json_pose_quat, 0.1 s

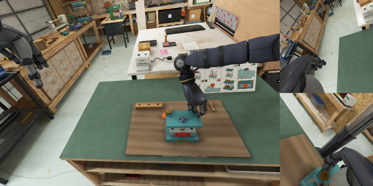R 465 -256 170, 0 0 -100, -99 11 0, 32, tips 15 23 125, 23 70 126, 6 70 125, -10 40 66, -21 39 59. L 584 221 497, 0 0 -100, -100 0 0, 96, tips 15 12 123, 21 -106 124, 4 -106 125, -13 -107 122, -28 -104 102. Base. Camera 188 97 646, 72 -26 -64, -44 -89 -13
{"right": {"position": [0.465, -0.256, 0.170], "rotation": [0.002, 0.668, -0.744, 0.001], "gripper": 0.032, "thumb": [0.015, 0.023, 0.125], "index": [0.023, 0.070, 0.126], "middle": [0.006, 0.070, 0.125], "ring": [-0.010, 0.040, 0.066], "little": [-0.021, 0.039, 0.059]}, "left": {"position": [0.584, 0.221, 0.497], "rotation": [0.000, 0.707, -0.707, 0.000], "gripper": 0.096, "thumb": [0.015, 0.012, 0.123], "index": [0.021, -0.106, 0.124], "middle": [0.004, -0.106, 0.125], "ring": [-0.013, -0.107, 0.122], "little": [-0.028, -0.104, 0.102]}, "base": [0.000, 0.000, 0.000]}

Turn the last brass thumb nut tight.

{"right": {"rotation": [0.002, 0.667, -0.745, 0.002], "gripper": 0.023, "thumb": [0.015, 0.029, 0.125], "index": [0.023, 0.065, 0.126], "middle": [0.006, 0.066, 0.125], "little": [-0.022, 0.039, 0.059]}}
